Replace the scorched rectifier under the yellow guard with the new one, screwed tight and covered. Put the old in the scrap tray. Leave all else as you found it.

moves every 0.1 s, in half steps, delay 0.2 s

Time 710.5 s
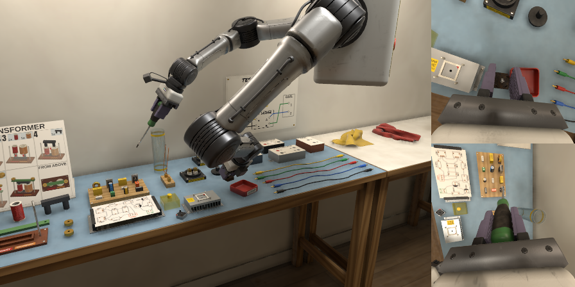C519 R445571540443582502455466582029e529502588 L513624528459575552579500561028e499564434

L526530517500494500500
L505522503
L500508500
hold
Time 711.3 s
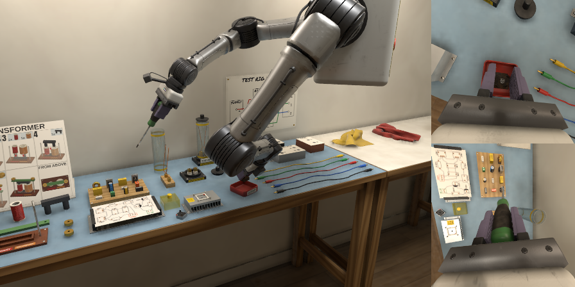C519 R445571540443582502455466582029e529502588 L521629533456575549575500566028e506570440

L499544498
L500534500
L500524500
L500518500
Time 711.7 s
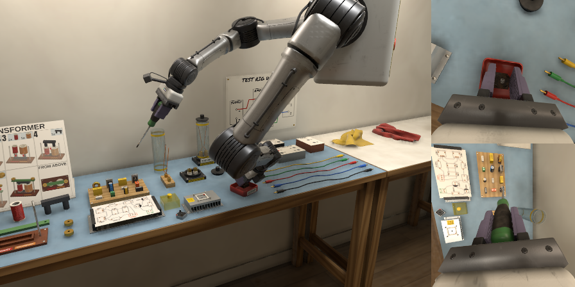C519 R445571540443582502455466582029e529502588 L521637533455575549574500567028e509572441

L500510500
hold
hold
L500500500500500500510
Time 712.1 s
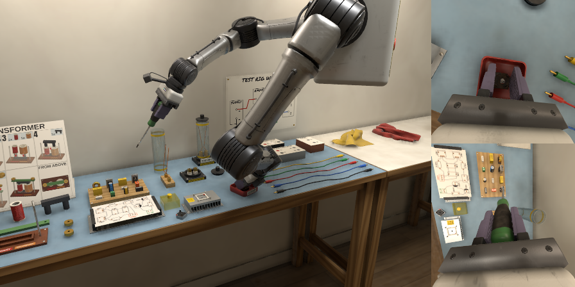C519 R445571540443582502455466582029e529502588 L521639533455575549574500567028e510573442

hold
hold
hold
hold
hold
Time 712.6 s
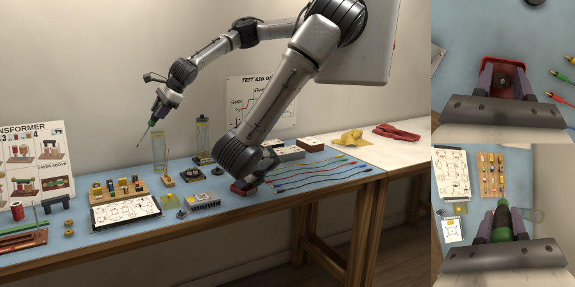C519 R445571540443582502455466582029e529502588 L521639533455575549574500567038e510573442

L500476500
L495452497499496498500
L472450478498476486500
L450464457494454475500
L433482442490436470500
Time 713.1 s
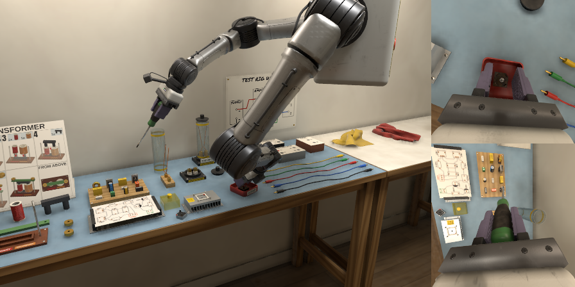C519 R445571540442582502455466582029e529502588 L520633532455576547572499570038e508571439

L424494436488424470503
L421498431486418477500
L420498429486416483500
L422498431485414492500
